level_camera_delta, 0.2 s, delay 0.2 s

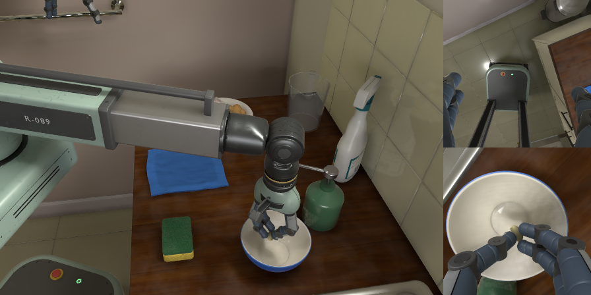R 102 649 492, -1 100 1, -82 -1 58, 1, tips 0 -9 145, 12 10 146, -12 7 146. L -415 415 1057, 0 100 0, 96 0 -30, 126, tips 0 75 145, 12 -74 147, -12 -74 147. Camera 1583, 0 65 76, 100 0 0

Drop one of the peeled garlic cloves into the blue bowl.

R502534497500500500508t500495500i500505500m500505500 L500500500
